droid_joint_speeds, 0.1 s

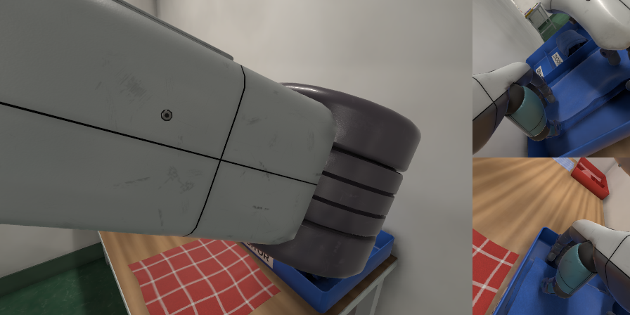R joints 73 15 -90 67 93 -52 -45, 687 125 45, 0 -10 -99, 0 99 -10, 40, tips 21 28 153, 30 88 154, 6 88 155. L joints 63 12 -35 33 78 -75 -93, 851 125 58, 11 -10 -99, 0 100 -10, 40, tips 21 -28 153, 30 -88 154, 6 -88 154. Torso joints 570. Base. Camera 283 -411 477, 54 76 -36, 82 -58 1

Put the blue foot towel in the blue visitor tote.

[0.10, 0.16, 0.11, 0.26, 0.09, -0.09, 0.08, 0.68, 0.000, 0.000, 0.000, 0.000, 0.000, 0.000, 0.000, 0.000, 0.000, -0.01, 0.23, -0.28, 0.63, 0.10, -0.07, 0.57, 0.72, 0.000, 0.000, 0.000, 0.000, 0.000, 0.000, 0.000, 0.000, 0.000, 0.000, 0.000, 0.000, 0.00]
